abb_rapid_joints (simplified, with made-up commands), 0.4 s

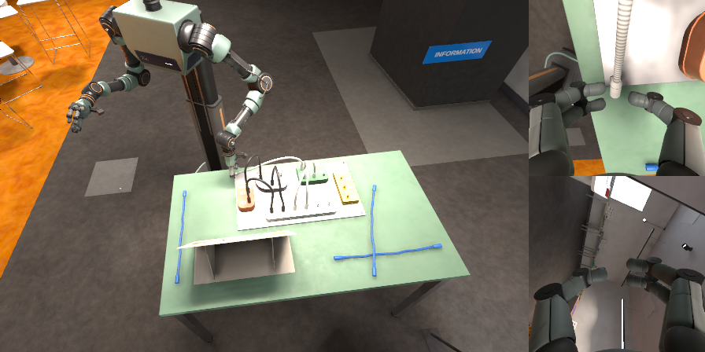R joints -14 11 129 51 -31 -59, 532 -161 421, 90 44 -1, -17 36 92, 23, tips 0 -20 129, 12 19 131, -12 20 131. L joints -35 33 110 26 -73 -144, 226 378 41, -2 3 -100, 91 41 0, 27, tips 0 23 129, 12 -21 130, -12 -21 130. Torso joints 887. Base. Camera 988 961 1188, -55 -29 -78, -43 90 -4
T_ROB_R: MoveAbsJ [-14.0,10.7,128.5,51.0,-30.6,-59.1], v10, fine, tool0;
T_ROB_R: g_MoveTo 22.9;
T_ROB_R: Set_thumb [0.0,-20.4,129.4];
T_ROB_R: Set_index [11.5,19.5,131.0];
T_ROB_R: Set_middle [-11.5,19.7,130.9];
T_ROB_L: MoveAbsJ [-34.9,32.8,109.5,25.9,-73.3,-144.1], v10, fine, tool0;
T_ROB_L: g_MoveTo 26.9;
T_ROB_L: Set_thumb [0.0,22.7,129.5];
T_ROB_L: Set_index [11.5,-21.1,130.2];
T_ROB_L: Set_middle [-11.5,-21.4,130.3];
Set_torso [886.6];
Set_base [0.0,0.0,0.0];

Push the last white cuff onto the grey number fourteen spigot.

T_ROB_R: MoveAbsJ [-14.0,10.7,128.5,51.0,-30.6,-59.2], v10, fine, tool0;
T_ROB_R: Set_thumb [0.0,-20.3,129.4];
T_ROB_R: Set_index [11.5,19.4,131.0];
T_ROB_R: Set_middle [-11.5,19.8,130.8];
T_ROB_L: MoveAbsJ [-32.5,28.2,104.2,21.4,-72.5,-150.2], v80, fine, tool0;
T_ROB_L: g_MoveTo 26.7;
T_ROB_L: Set_index [11.5,-21.2,130.1];
T_ROB_L: Set_middle [-11.5,-21.6,130.2];
Set_base [0.0,0.1,0.0];
